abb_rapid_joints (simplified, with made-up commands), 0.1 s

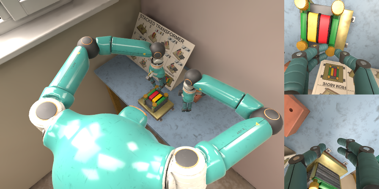R joints 75 60 -70 114 -97 85 50, 401 -177 76, -1 0 -100, -94 -34 1, 25, tips 0 -22 145, 12 21 147, -12 20 146. L joints 97 31 -84 83 -79 81 140, 446 -4 112, -11 -3 -99, 33 94 -7, 13, tips 0 14 145, 12 -16 146, -12 -16 146. Torso joints 485. Base. Camera -96 -183 916, 48 24 -84, 37 -93 -6
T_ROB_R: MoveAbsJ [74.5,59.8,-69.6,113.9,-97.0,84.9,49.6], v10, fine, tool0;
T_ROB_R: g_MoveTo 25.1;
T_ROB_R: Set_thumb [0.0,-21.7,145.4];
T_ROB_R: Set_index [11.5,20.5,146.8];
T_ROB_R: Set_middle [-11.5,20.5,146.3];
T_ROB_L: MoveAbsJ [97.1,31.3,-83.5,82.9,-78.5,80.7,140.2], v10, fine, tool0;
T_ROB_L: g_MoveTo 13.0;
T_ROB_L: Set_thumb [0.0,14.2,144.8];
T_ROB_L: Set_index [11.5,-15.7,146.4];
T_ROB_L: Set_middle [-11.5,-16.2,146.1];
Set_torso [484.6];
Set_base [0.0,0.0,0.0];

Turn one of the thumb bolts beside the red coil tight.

T_ROB_R: Set_thumb [0.0,-21.6,145.3];
T_ROB_R: Set_index [11.5,20.2,146.7];
T_ROB_R: Set_middle [-11.5,21.1,146.4];
T_ROB_L: MoveAbsJ [96.1,30.9,-81.9,82.6,-79.9,82.1,112.2], v80, fine, tool0;
T_ROB_L: g_MoveTo 0.0;
T_ROB_L: Set_thumb [0.0,1.7,139.3];
T_ROB_L: Set_index [11.5,-3.8,142.2];
T_ROB_L: Set_middle [-11.5,-5.2,142.2];
